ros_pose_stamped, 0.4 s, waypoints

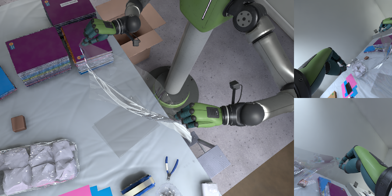R 645 -89 382, 87 -14 -48, 47 -7 88, 0, tips 15 40 125, 17 52 126, 7 45 63, -10 43 56, -22 42 51. L 555 383 457, 51 -36 -78, -63 47 -63, 0, tips 13 -40 125, 17 -51 126, 7 -45 63, -10 -43 56, -22 -42 51. Camera 832 473 1163, -30 -26 -92, -80 59 9
right_pose: {position: {x: 0.6452, y: -0.0892, z: 0.3821}, orientation: {x: 0.655, y: 0.557, z: 0.329, w: 0.390}}
right_gripper: {position: 0.0000}
right_thumb: {thumb_x: 0.0153, thumb_y: 0.0402, thumb_z: 0.1247}
right_index: {index_x: 0.0173, index_y: 0.0520, index_z: 0.1256}
right_middle: {middle_x: 0.0067, middle_y: 0.0447, middle_z: 0.0629}
right_ring: {ring_x: -0.0099, ring_y: 0.0428, ring_z: 0.0559}
right_little: {little_x: -0.0217, little_y: 0.0417, little_z: 0.0507}
left_pose: {position: {x: 0.5551, y: 0.3833, z: 0.4571}, orientation: {x: -0.425, y: 0.842, z: -0.293, w: 0.156}}
left_gripper: {position: 0.0000}
left_thumb: {thumb_x: 0.0127, thumb_y: -0.0398, thumb_z: 0.1247}
left_index: {index_x: 0.0171, index_y: -0.0509, index_z: 0.1255}
left_middle: {middle_x: 0.0066, middle_y: -0.0450, middle_z: 0.0628}
left_ring: {ring_x: -0.0101, ring_y: -0.0433, ring_z: 0.0559}
left_little: {little_x: -0.0218, little_y: -0.0417, little_z: 0.0509}

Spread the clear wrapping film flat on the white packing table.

right_pose: {position: {x: 0.6549, y: -0.1114, z: 0.4587}, orientation: {x: 0.656, y: 0.554, z: 0.329, w: 0.393}}
right_thumb: {thumb_x: 0.0156, thumb_y: 0.0521, thumb_z: 0.1207}
right_index: {index_x: 0.0182, index_y: 0.0406, index_z: 0.1215}
right_middle: {middle_x: 0.0067, middle_y: 0.0440, middle_z: 0.0634}
right_ring: {ring_x: -0.0102, ring_y: 0.0424, ring_z: 0.0562}
right_little: {little_x: -0.0213, little_y: 0.0417, little_z: 0.0507}
left_pose: {position: {x: 0.6197, y: 0.3945, z: 0.4703}, orientation: {x: -0.425, y: 0.840, z: -0.297, w: 0.158}}
left_gripper: {position: 0.0003}
left_thumb: {thumb_x: 0.0157, thumb_y: -0.0513, thumb_z: 0.1210}
left_index: {index_x: 0.0187, index_y: -0.0409, index_z: 0.1215}
left_middle: {middle_x: 0.0067, middle_y: -0.0450, middle_z: 0.0627}
left_ring: {ring_x: -0.0102, ring_y: -0.0435, ring_z: 0.0557}
left_little: {little_x: -0.0214, little_y: -0.0417, little_z: 0.0509}
